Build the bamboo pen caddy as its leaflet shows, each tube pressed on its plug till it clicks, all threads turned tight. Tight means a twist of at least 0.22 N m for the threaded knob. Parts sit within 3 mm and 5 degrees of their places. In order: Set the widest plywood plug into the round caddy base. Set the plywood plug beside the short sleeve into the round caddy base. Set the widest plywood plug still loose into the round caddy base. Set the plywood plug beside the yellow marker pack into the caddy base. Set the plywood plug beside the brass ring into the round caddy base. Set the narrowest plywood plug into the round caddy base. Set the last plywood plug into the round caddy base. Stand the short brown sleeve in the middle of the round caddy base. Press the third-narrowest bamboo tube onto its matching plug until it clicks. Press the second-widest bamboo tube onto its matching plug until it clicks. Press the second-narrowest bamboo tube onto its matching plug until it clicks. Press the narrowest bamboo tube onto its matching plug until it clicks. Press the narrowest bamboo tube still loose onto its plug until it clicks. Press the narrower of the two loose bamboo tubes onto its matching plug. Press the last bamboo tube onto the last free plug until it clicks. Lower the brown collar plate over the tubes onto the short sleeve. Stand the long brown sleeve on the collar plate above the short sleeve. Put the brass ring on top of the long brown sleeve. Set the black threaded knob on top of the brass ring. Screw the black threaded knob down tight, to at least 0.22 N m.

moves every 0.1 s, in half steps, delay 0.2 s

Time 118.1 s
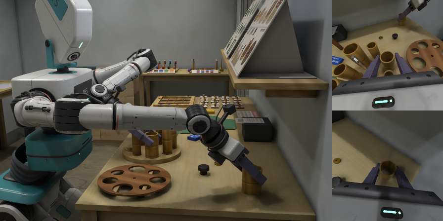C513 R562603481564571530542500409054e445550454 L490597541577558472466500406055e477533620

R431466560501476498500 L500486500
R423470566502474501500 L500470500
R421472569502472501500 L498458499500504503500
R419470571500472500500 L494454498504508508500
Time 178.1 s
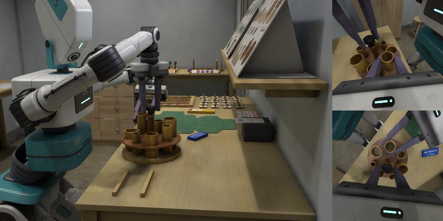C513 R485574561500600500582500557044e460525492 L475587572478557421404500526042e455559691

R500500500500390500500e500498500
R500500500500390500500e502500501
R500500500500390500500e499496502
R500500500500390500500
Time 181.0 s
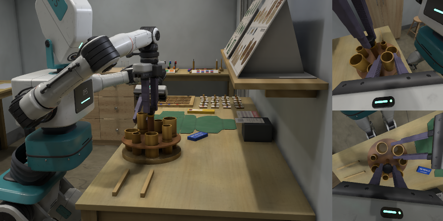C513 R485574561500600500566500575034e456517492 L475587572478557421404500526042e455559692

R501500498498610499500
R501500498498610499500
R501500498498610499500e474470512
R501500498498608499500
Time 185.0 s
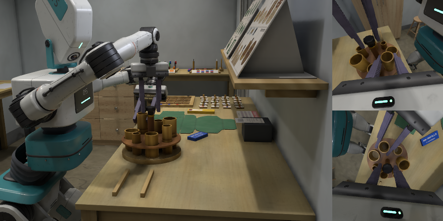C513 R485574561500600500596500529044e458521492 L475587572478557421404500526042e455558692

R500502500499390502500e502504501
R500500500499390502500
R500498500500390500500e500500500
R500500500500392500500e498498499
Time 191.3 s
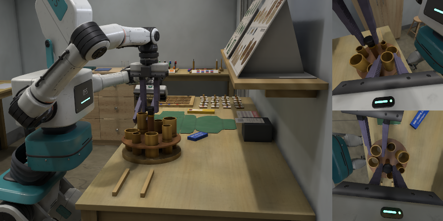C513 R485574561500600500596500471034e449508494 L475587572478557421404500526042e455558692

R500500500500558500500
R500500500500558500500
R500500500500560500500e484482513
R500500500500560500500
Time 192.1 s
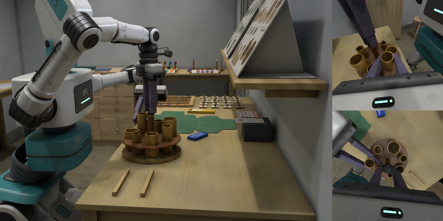C513 R485574561500600500541500409034e443501498 L475587572478557421404500526042e455559692

R501500498500560500500
R501500498500558500500
R501500498500558500500
R501500498500560500500e495496506
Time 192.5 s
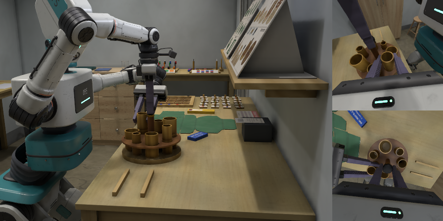C513 R485574561500600500497500400034e439498502 L475587572478557421404500526042e455558692

R501500498500560500500
R501500498500560500500e501502498
R501500498500560500500e503502497
R501500498500560500500e504502495
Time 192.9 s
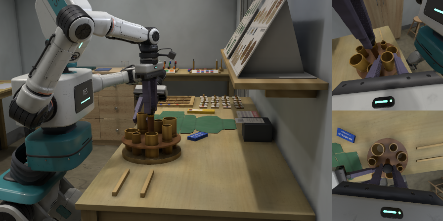C513 R485574561500600500454500411034e437496504 L475587572478557421404500526042e455558692

R501500498500560500500
R500500500500492500500e499500502 L500500500
hold
hold
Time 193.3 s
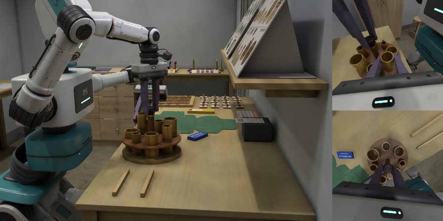C513 R485574561500600500421500438034e438496503 L475587572479557421404500526042e455558692

hold
hold
R499500502500496500510 L500500500500500500510
R499500502500496500508 L500500500500500500509
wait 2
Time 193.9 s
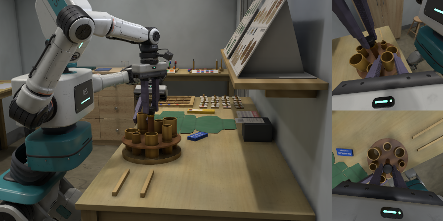C513 R485574560500600500429500429034e438497503 L475587572478557421404500526042e455559691

R500498500
R501486498 L502492510
R501472498 L506484521
R500464494 L509476533
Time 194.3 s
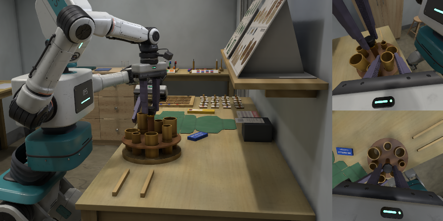C513 R485574561500600500430500428042e438497503 L475587572478557421404500526051e455559692

R496464486 L511470543
R488470461e489500460 L515458554
R482480435e484504432 L512448563
R476498414e475508418 L511442559
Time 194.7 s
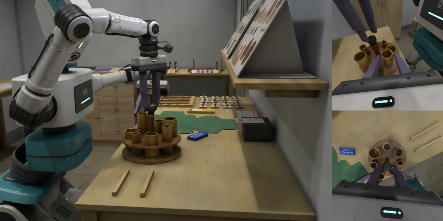C513 R485567559500600500430500428042e436496502 L477582579479557421403500526051e451558694

R472512409e477522407 L507444550
R471518410e477528410 L505458538
R473518420e478530421 L503474524
R479514441e489530438 L501486511
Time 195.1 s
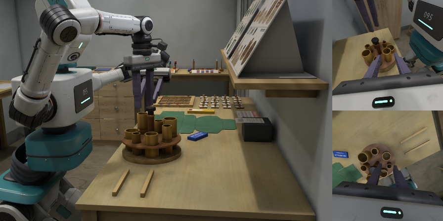C513 R480566542500600501430501428042e431498484 L479569592479557421403500526051e446555698

R487510460e494524461
R494504479
hold
hold
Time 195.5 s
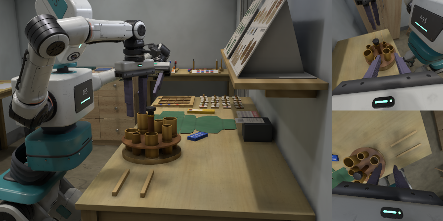C513 R475569528500600501430501428042e428505470 L480566595479557421404500526051e445554699

hold
hold
hold
hold
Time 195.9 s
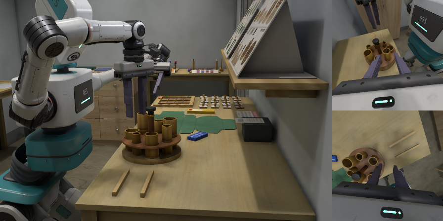C513 R475569527500600500430500428042e427505469 L480566595478557421404500526051e445554698

hold
hold
hold
hold
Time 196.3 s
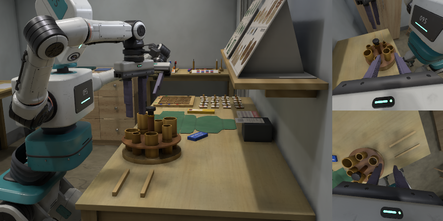C513 R475569527500600500430500428042e427505469 L480566595478557421404500526051e445554698

hold
hold
hold
hold
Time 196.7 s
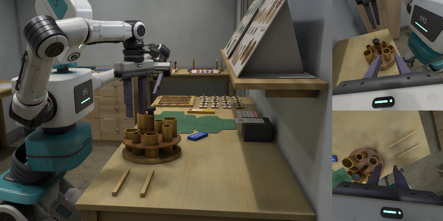C513 R475569527500600500430500428042e427505469 L480566595478557421404500526051e445554698

done
